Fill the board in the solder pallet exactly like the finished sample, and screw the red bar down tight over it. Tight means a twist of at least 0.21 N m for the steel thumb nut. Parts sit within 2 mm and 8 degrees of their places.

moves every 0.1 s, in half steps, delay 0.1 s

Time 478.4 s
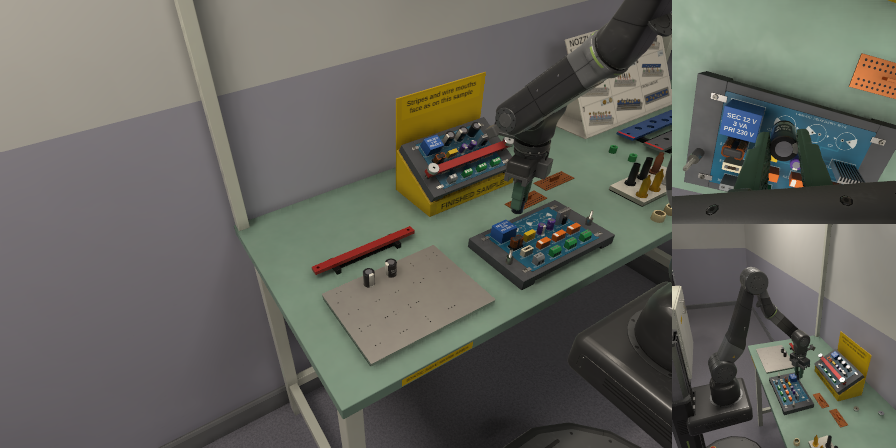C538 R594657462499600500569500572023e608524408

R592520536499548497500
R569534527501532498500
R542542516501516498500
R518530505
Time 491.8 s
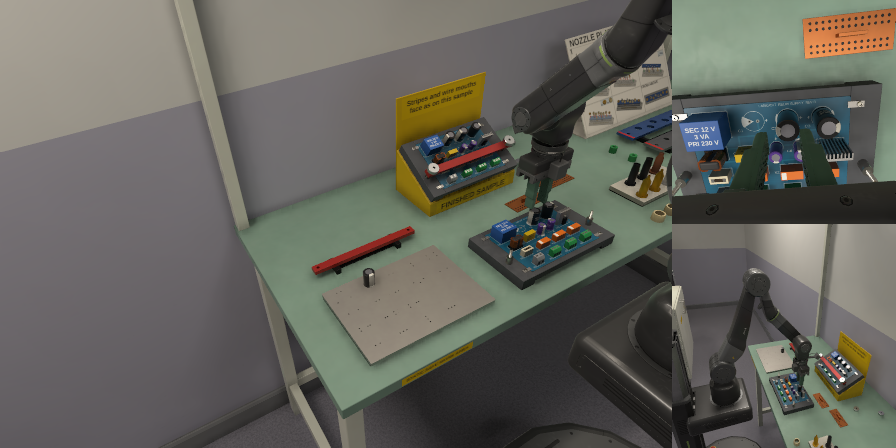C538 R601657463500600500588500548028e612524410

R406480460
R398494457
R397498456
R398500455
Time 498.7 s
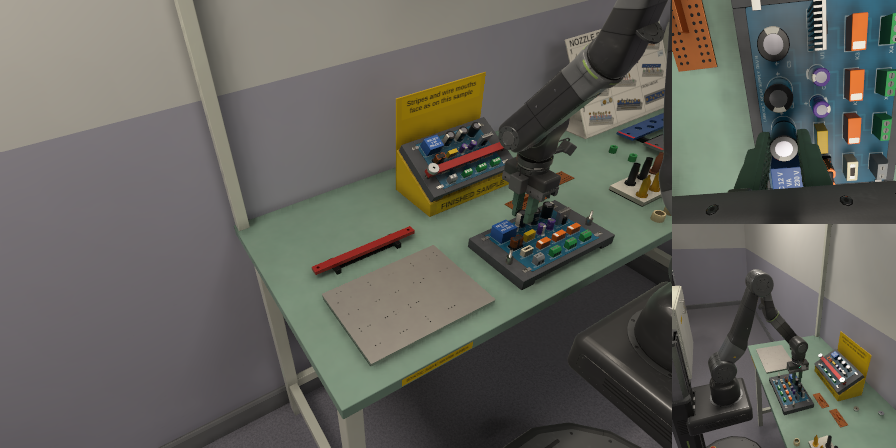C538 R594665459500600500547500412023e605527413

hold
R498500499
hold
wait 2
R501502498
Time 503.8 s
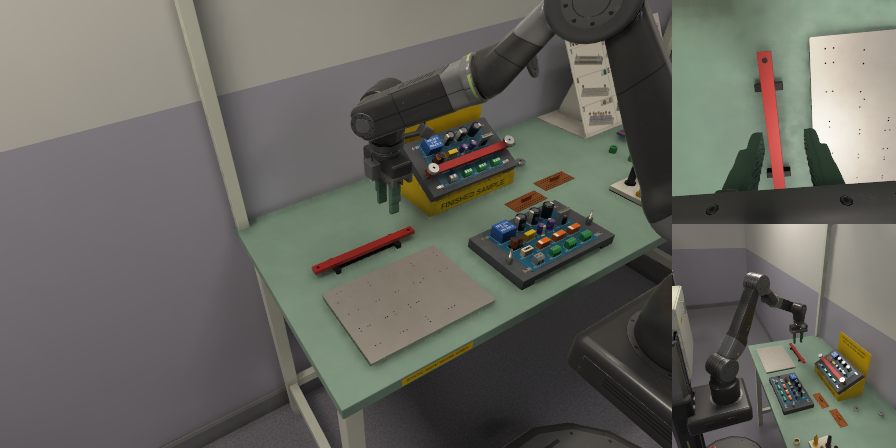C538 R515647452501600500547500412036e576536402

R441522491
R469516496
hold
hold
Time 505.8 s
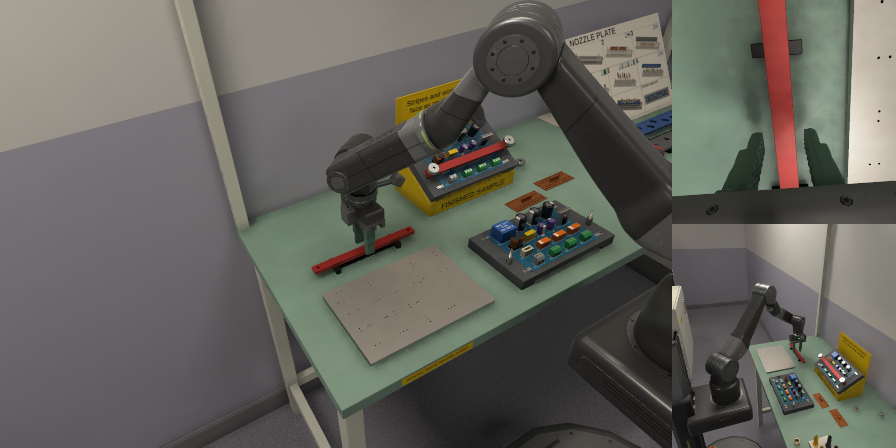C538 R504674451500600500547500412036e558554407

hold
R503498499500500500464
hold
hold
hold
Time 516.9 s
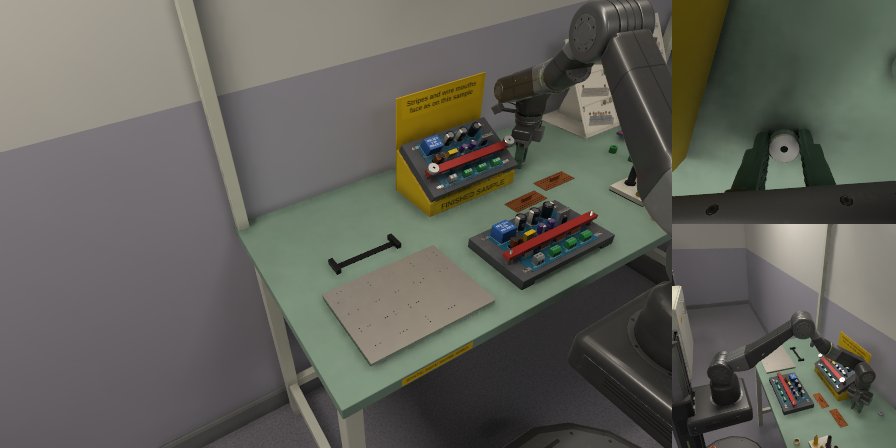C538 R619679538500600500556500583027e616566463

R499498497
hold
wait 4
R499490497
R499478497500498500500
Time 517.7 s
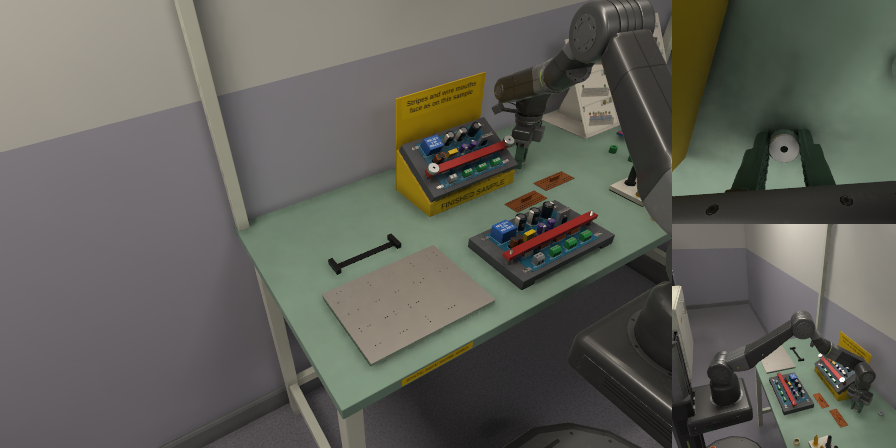C538 R619679538500600500556500583027e616566463

R501448488500488500500
R504422476500474500500
R508418452500452500500
R512430433500436500500
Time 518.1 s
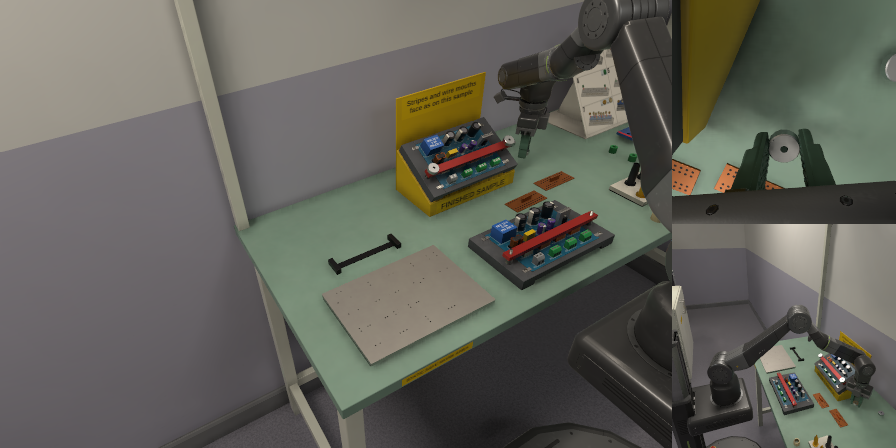C538 R620667535500600500544500590027e617560458

R515446418500428500500
R516460409500426500500
R516474402500426500500
R517482400498424499500
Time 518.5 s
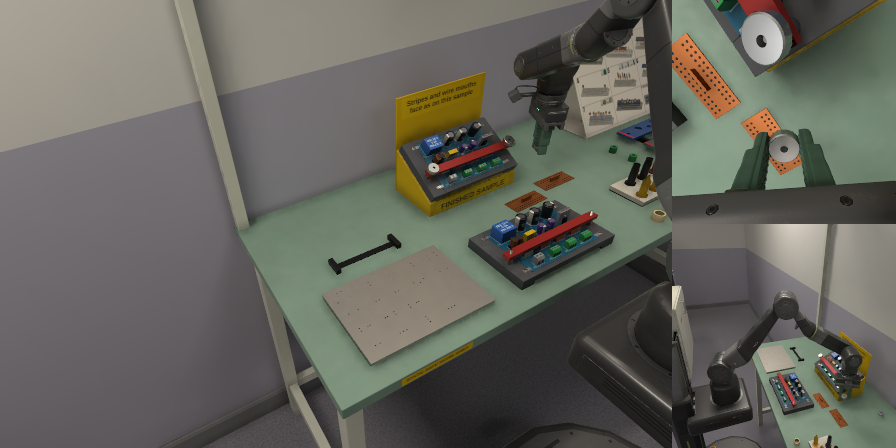C538 R623657517500600500491500600027e620544444

R518490399498424499500
R517494400500426500500
R517496400500426500500
R518498399498426499500
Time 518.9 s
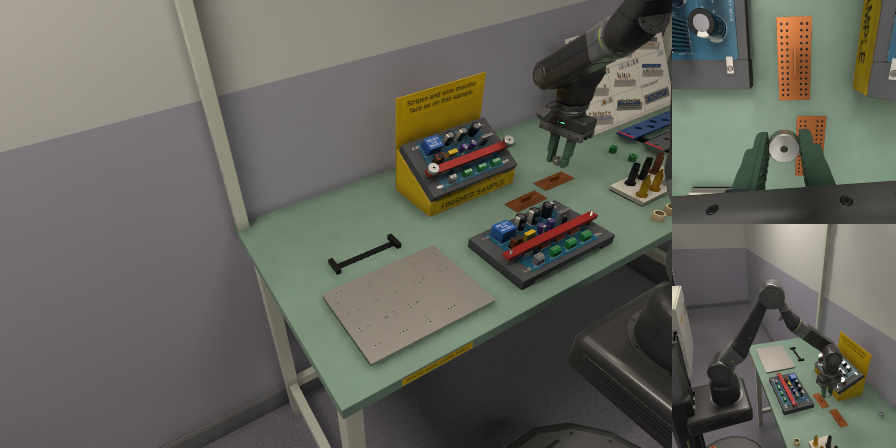C538 R626655496500600500439500580027e622533431

R520502400498426499500
R520504400500426500500
R518508399500428500500
R518512403500434500500
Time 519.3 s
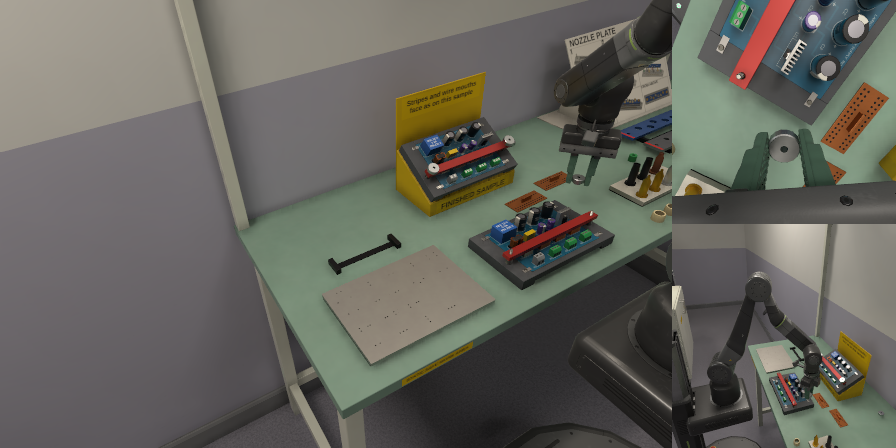C538 R630656474500600500407500536027e624526418

R514524422498454499500
R510532446498476499500
R504522473
R501506491
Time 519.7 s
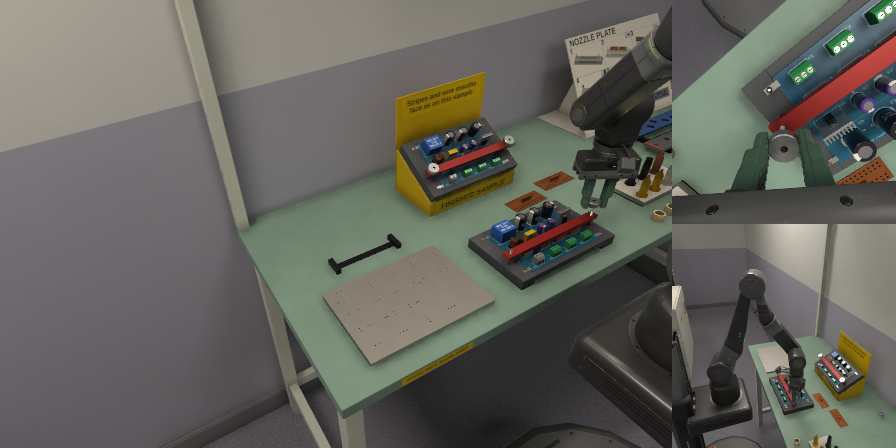C538 R632661460501600500400501507027e625523413

hold
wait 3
R500500500
hold
hold
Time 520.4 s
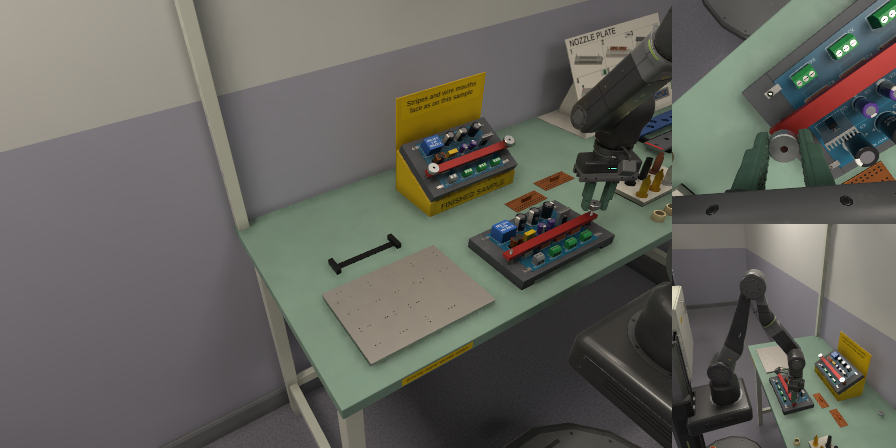C538 R632662460501600500400501507027e625523413

hold
R501504498500494500500
R501512498502492501500
R501516498502494501500
R499514497
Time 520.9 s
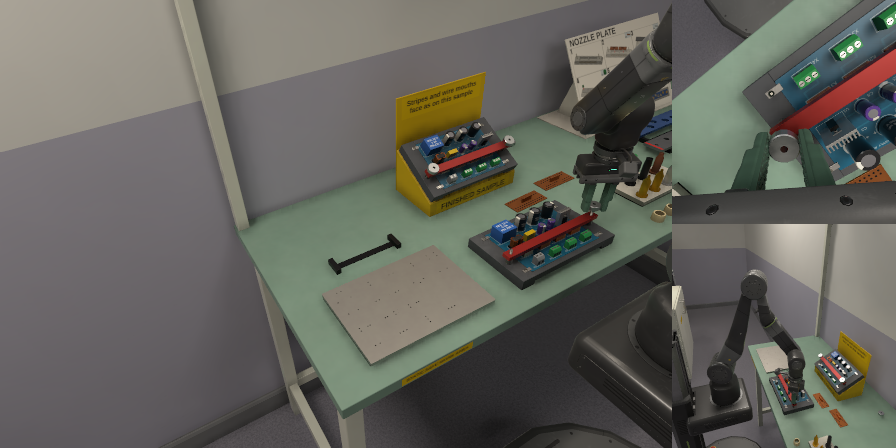C538 R633663460500600500400500504027e625524415

hold
hold
R500500500500546500500
R500500500500592500500
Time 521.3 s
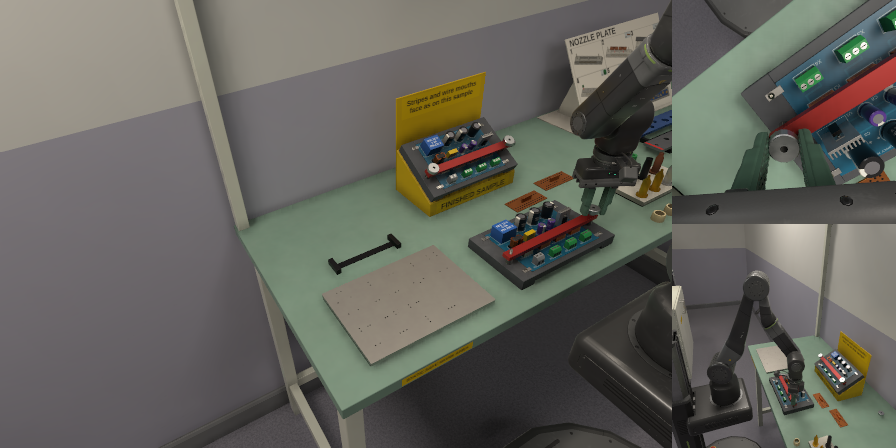C538 R633665459500600500400500503027e624525416

R500500500500610500500
R500500500500612500500
R501500498500612500500
R501500498500612500500
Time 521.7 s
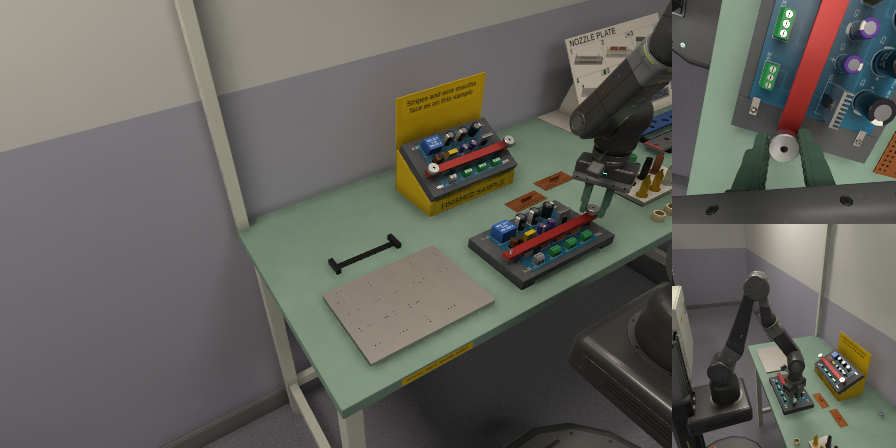C538 R632665459500600500429500570027e624525416

R501500498500610500500
R501500498500610500500
R502500497500612500500
R502500497500612500500
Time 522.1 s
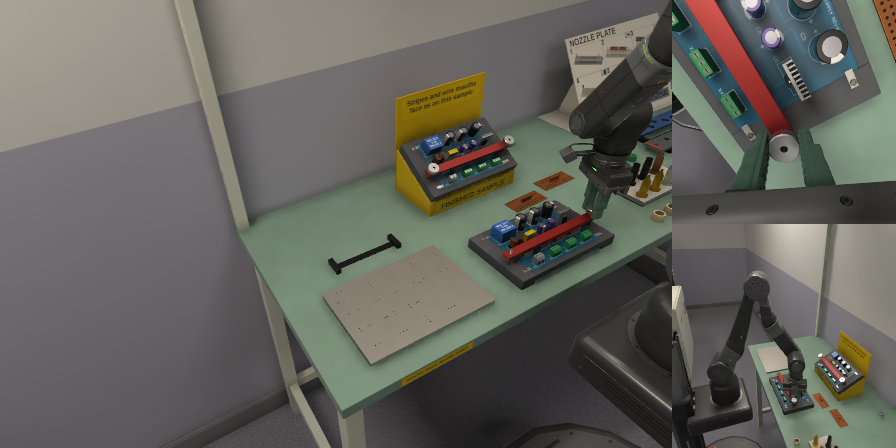C538 R632665460500600500503500600027e624525416

R502500497500612500500
R502500497500612500500
R501500496500612500500
R501500496500612500500
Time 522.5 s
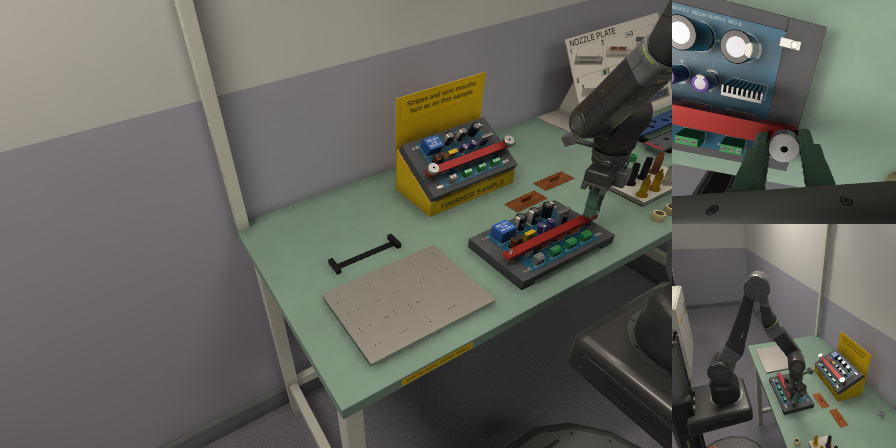C538 R632665460500600500576500565027e624525417

R501500496500612500500
R501500496500610500500
R499500494500610500500
R499500494500612500500
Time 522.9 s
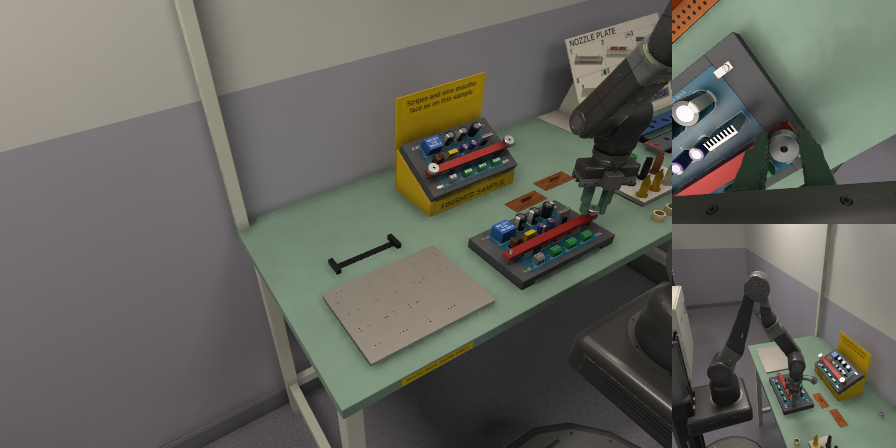C538 R633665460500600500599500487027e624525417

R499500494500612500500
R499500494500612500500
R499500494500612500500
R498500496500612500500
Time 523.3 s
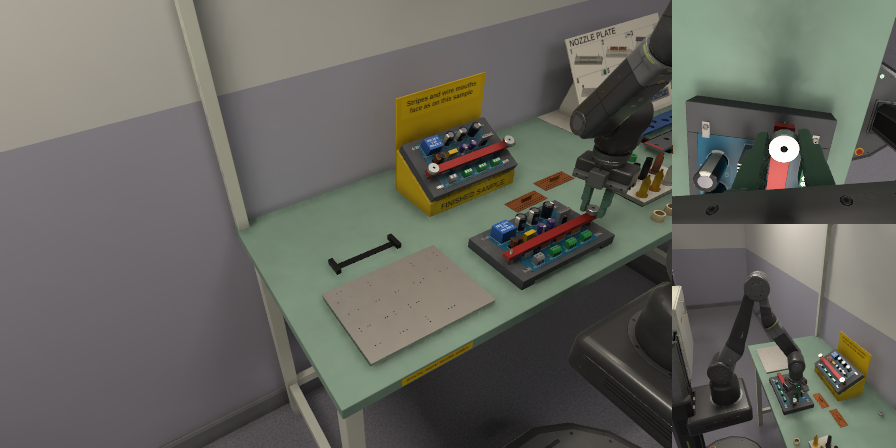C538 R633665460500600500557500418026e624525417

R498500496500610500500
R498500496500610500500
R498500496500612500500
R497498498502612501500
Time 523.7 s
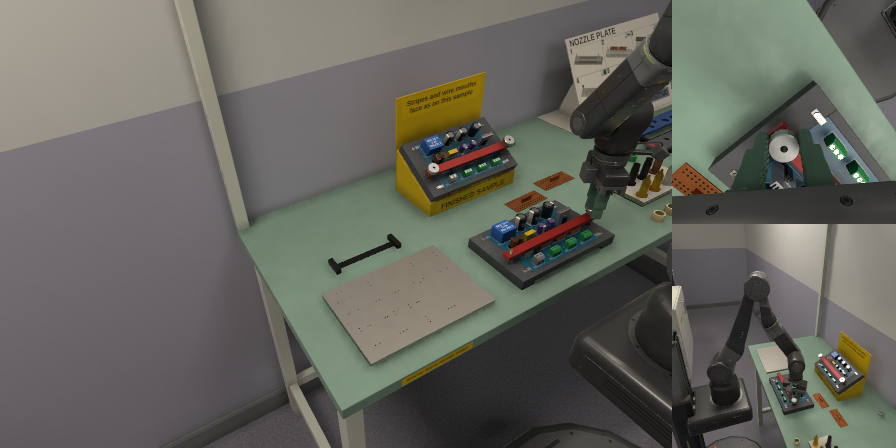C538 R633665460500600500479500402026e624525417

R497498498502612501500
R497498498500604500500
R498498499500564500500
R498498499500524500500
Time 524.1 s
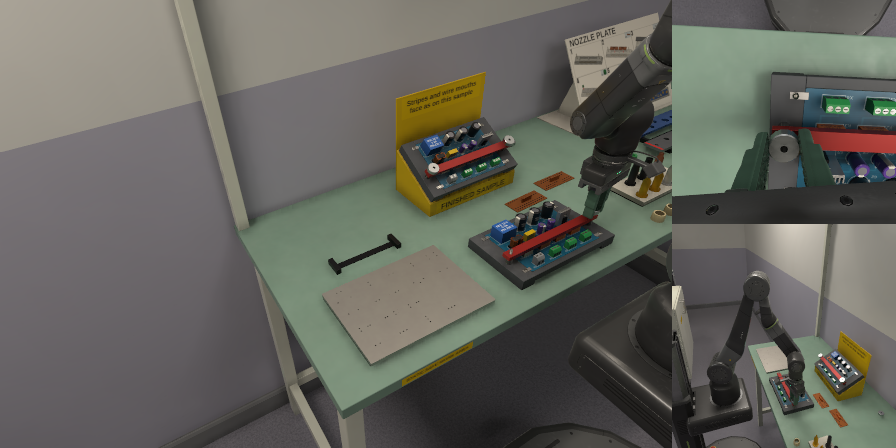C538 R633665459500600500414500448026e624525417

hold
hold
R498500499500498500510
R498500499500500500508
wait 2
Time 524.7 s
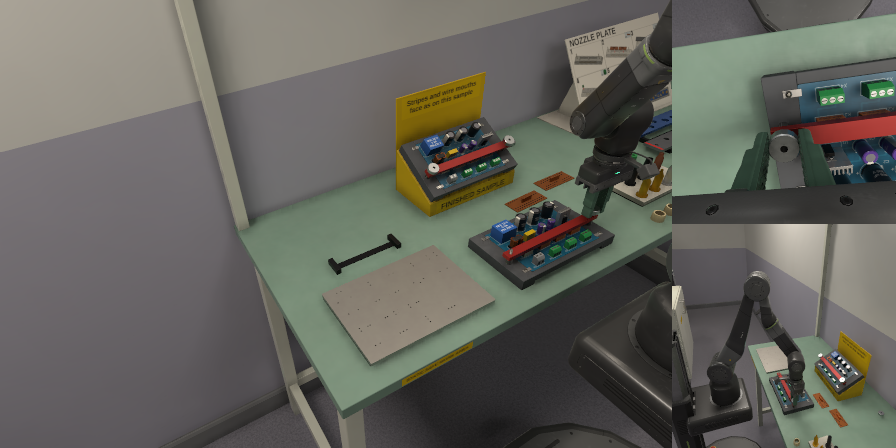C538 R633665459500600499409500458026e624525417

hold
hold
R501498498502492501500
R501498498502452501500
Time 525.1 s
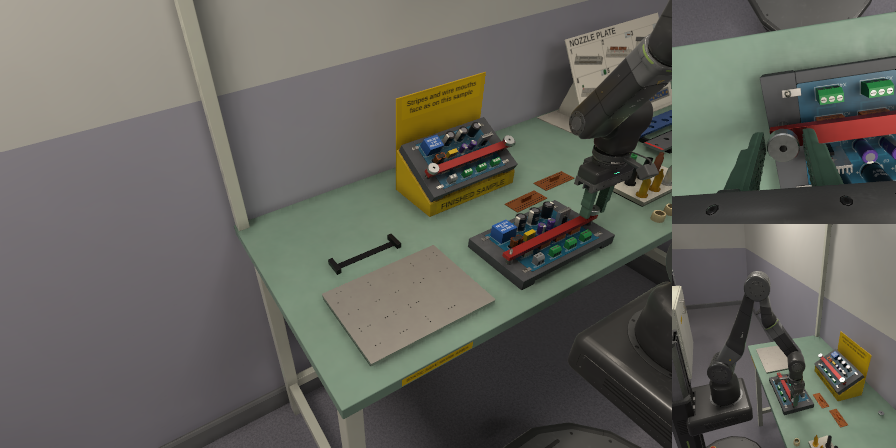C538 R632665460500600500409500458034e624525417

R499498497500412500500
R498500499500394500500
R498500499500390500500
R501500498500388500500
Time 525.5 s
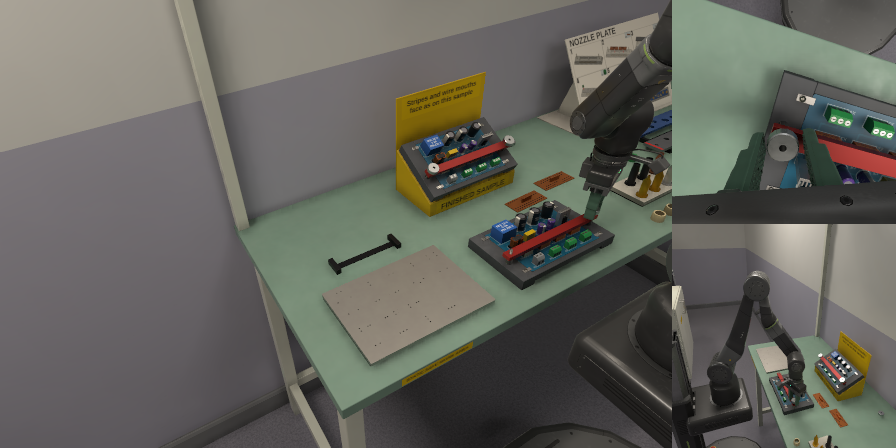C538 R632665460500600500444500417034e624525417

R501498498500388500500
R501498498500390500500
R499498497500390500500
R499500497500388500500
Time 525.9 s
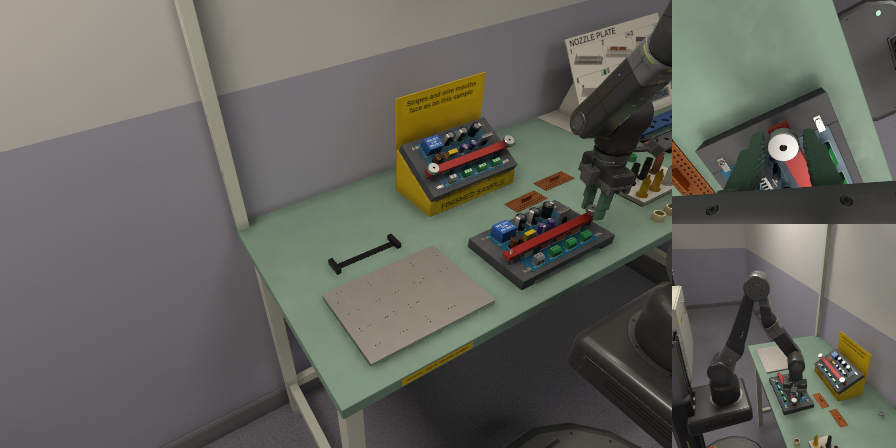C538 R633665460500600500523500403034e624525417

R498500499500388500500
R500500500500390500500
R500498500500390500500
R501498498500388500500
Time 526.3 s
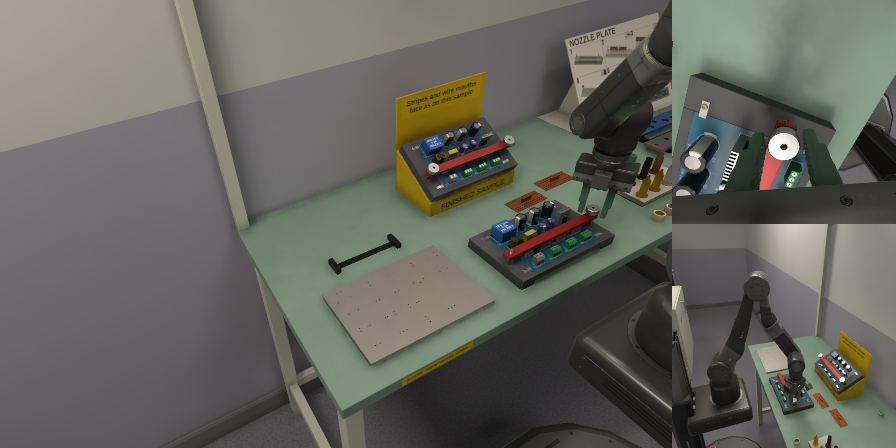C538 R632665460500600500587500451034e624525417

R499500497500388500500
R499500497500390500500
R500500500500390500500
R501498498500388500500
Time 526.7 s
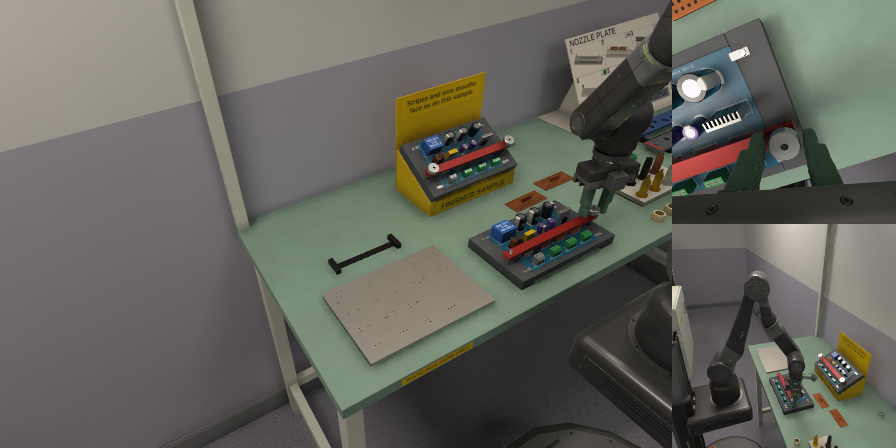C538 R632665459500600500595500531034e624525417

R499498497500388500500
R499498497500390500500
R500500500500390500500
R500500500500388500500
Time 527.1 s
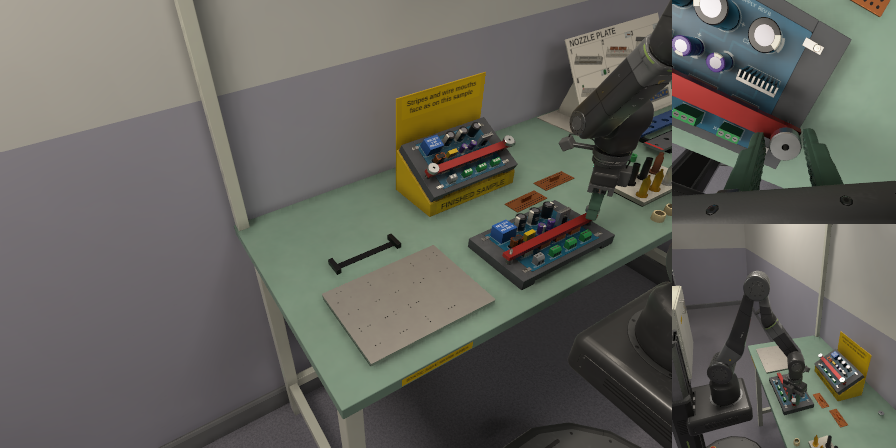C538 R633665459500600500541500591034e624525417

R501500498500388500500
R499498497502390501500
R499498497502390501500
R501500498500390500500
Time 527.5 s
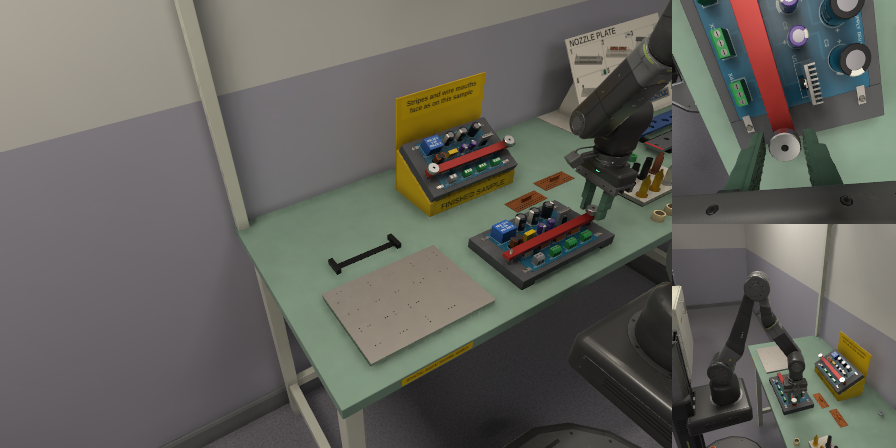C538 R633665460500600500460500592034e624525417

R500500500500388500500
R498500499500388500500
R499498497500396500500
R501498498500436500500
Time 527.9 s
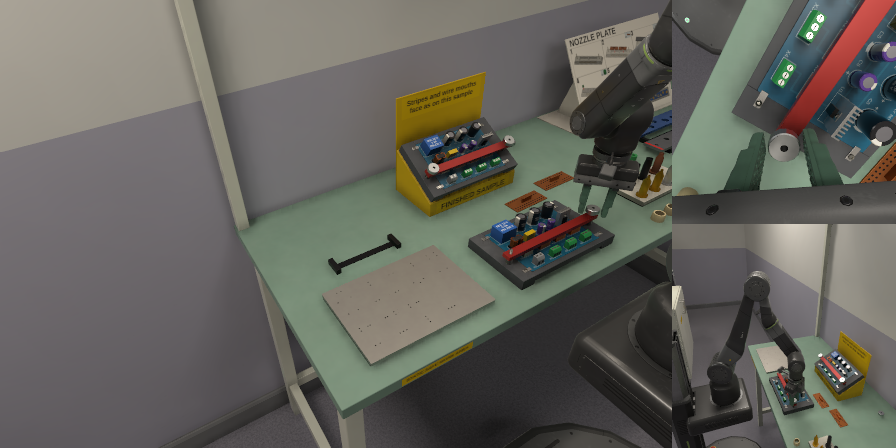C538 R633665460500600500405500533034e624525417

R500498500500478500500
R498500499500496500500
R499500497500500500466
hold
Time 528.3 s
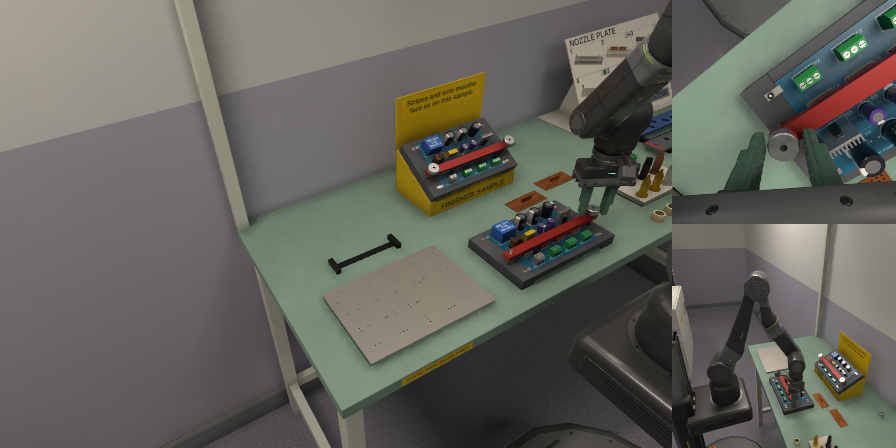C538 R632665460500600500400500504034e624525417

hold
hold
hold
hold
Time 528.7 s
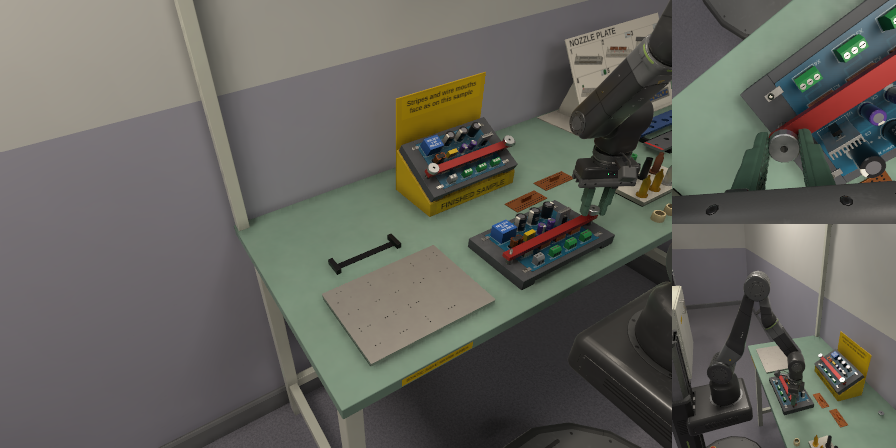C538 R633665459500600499400500504026e624525417

R500500500502508501500
R500500500502546501500
R500500500500586500500
R500498500500606500500
R500498500501610498500
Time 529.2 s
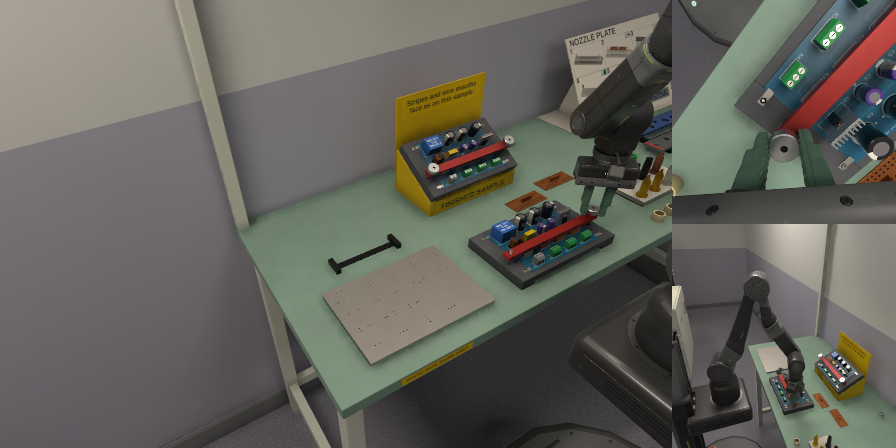C538 R632665459500600500407500537026e624525417

R501498498500612500500
R501498498500612500500
R501498498500612500500
R501498498500610500500
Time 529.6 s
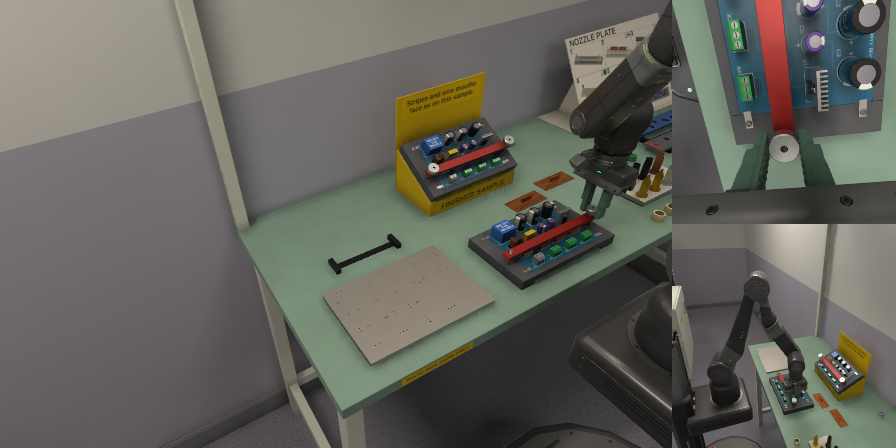C538 R632665460500600500464500593026e624525417

R502498497498610499500
R502498497498612499500
R502498497500612500500
R502498497500610500500
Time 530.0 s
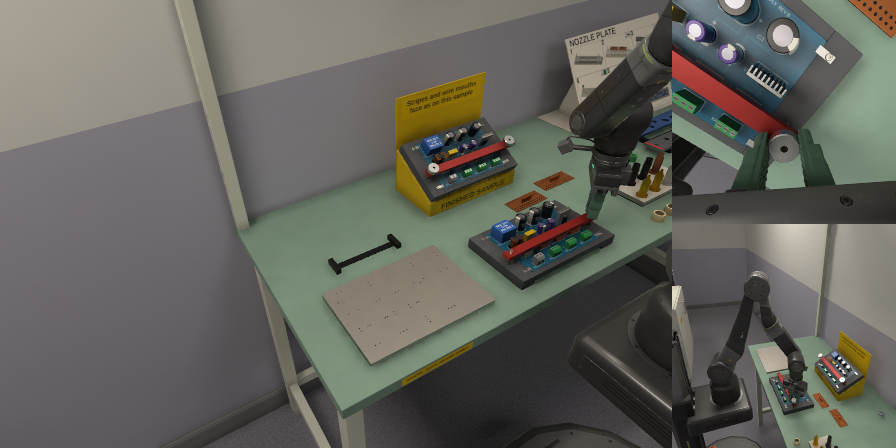C538 R632665460500600500545500590026e624525417

R501498496498610499500
R501498496498612499500
R501498496500612500500
R501498496500610500500
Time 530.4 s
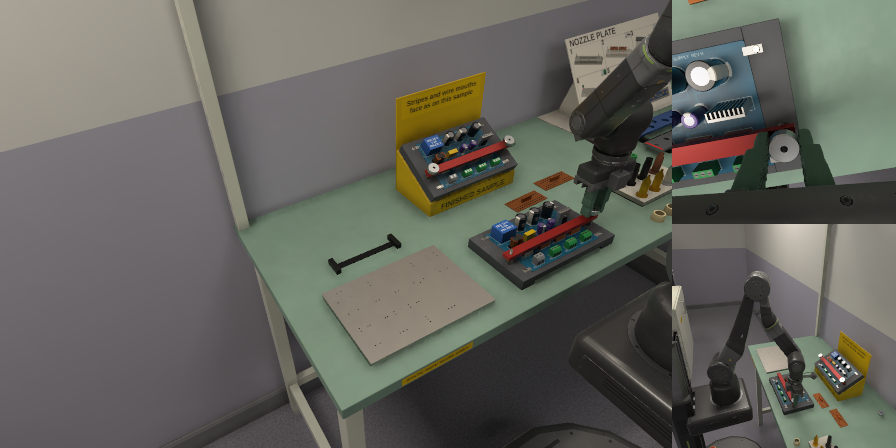C538 R633665460500600500596500528026e624525417

R499498494500610500500
R499498494500612500500
R499498494499612502500
R499498494499612502500
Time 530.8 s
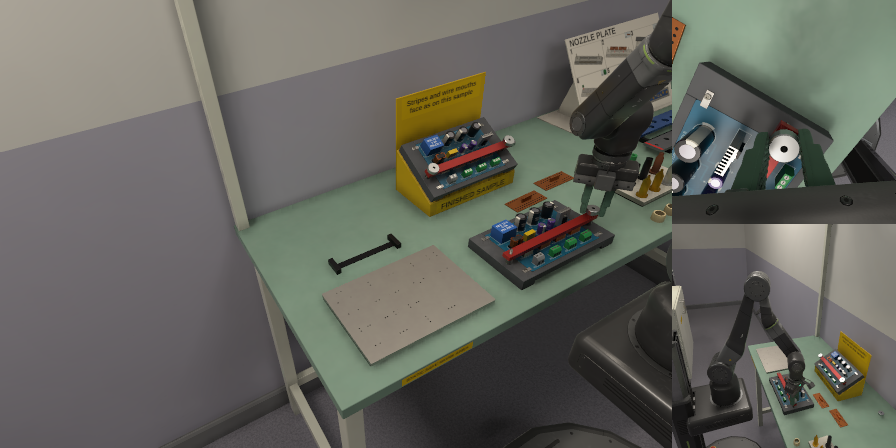C538 R633665460500600501585500448026e624525417

R499498494500610500500
R498498496500610500500
R498498496499612502500
R498498496500612500500
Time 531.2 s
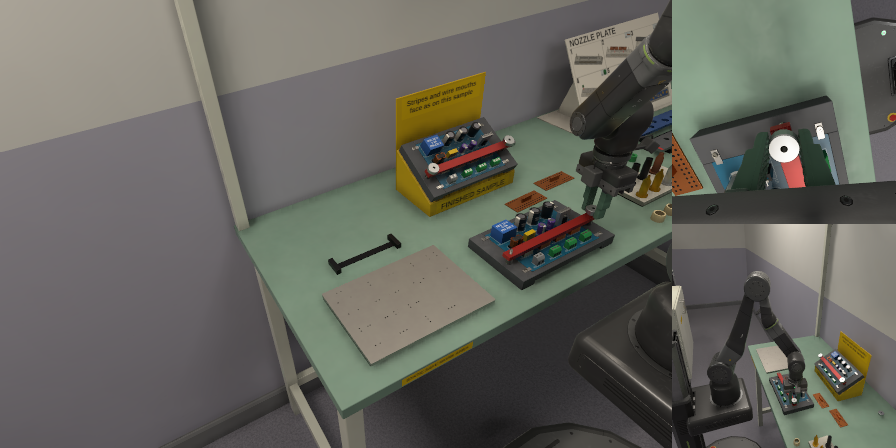C538 R633665460500600500520500402026e624525417

R498498496500610500500
R497498498500610500500
R497498498500612500500
R497498498502604501500
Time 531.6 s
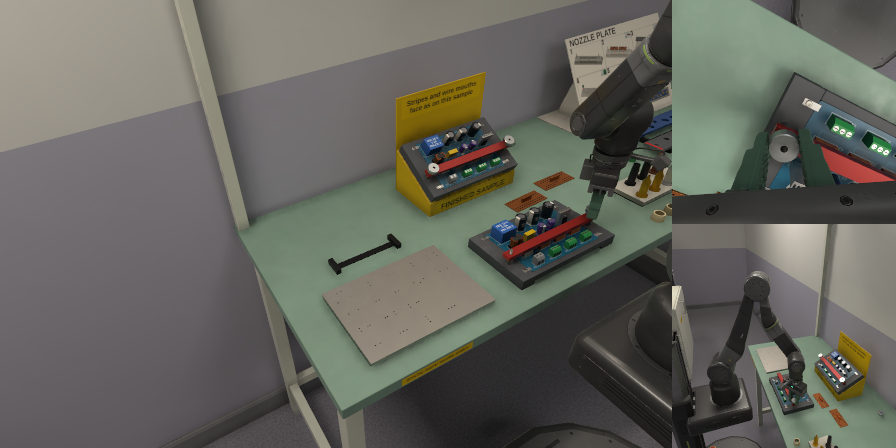C538 R633665460500600500441500419026e624525417

R498498499502566501500
hold
R498498499500504500500
hold
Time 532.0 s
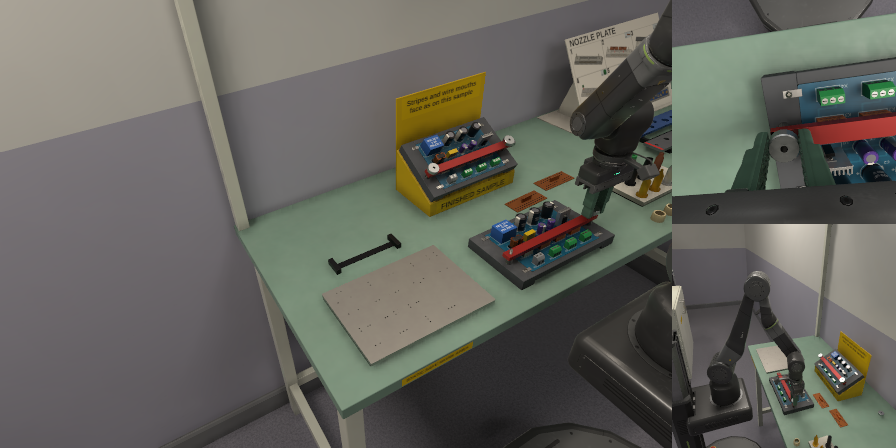C538 R633665459500600500409500458026e624525417

hold
R498498499500498500510
R498498499500498500508
R498498499500500500500
hold
R498498499500492500500
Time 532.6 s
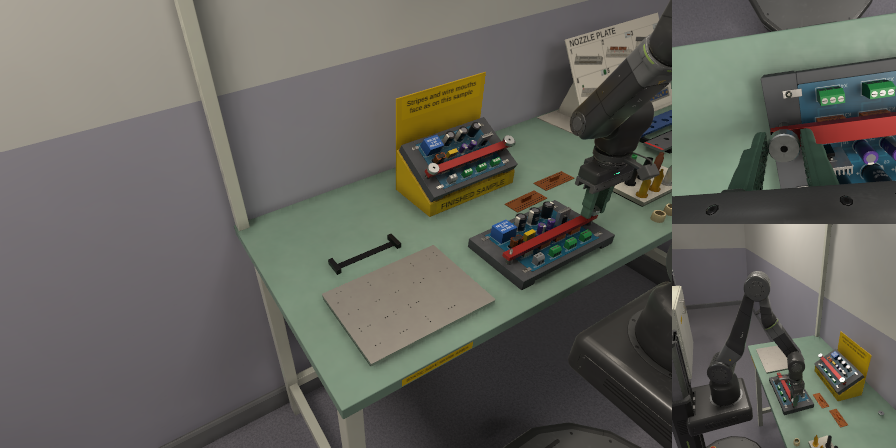C538 R633665460500600500409500458036e624525417

R501498498500454500500
R501498498500412500500
R499500497500392500500
R499500497500390500500
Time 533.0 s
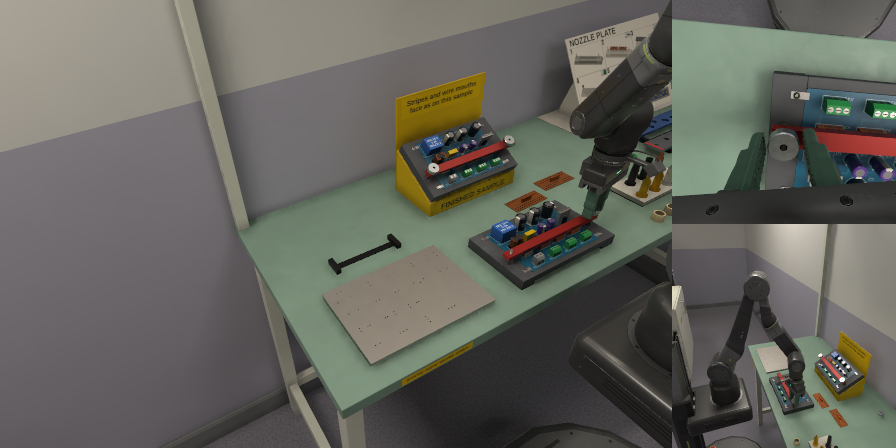C538 R633665460500600500428500430034e624525417

R501500498500390500500
R500498500500388500500
R498498499500388500500
R499498497500390500500
